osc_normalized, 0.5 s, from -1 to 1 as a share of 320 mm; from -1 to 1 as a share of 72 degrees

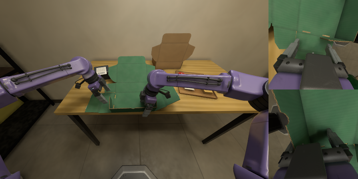R 444 -63 18, -2 21 -98, 100 5 -1, 93. L 512 163 55, 1 -34 -94, -100 -4 0, 94. Base. Head -1 43. Camera 130 -1 455, 73 -1 -68, -2 -100 0

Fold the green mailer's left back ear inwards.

[0.000, 0.000, 0.000, 0.000, 0.000, 0.000, -0.99, 0.096, 0.117, 0.008, -0.068, -0.001, -0.008, -0.28, 0.000, 0.000, 0.000, 0.000, 0.000]
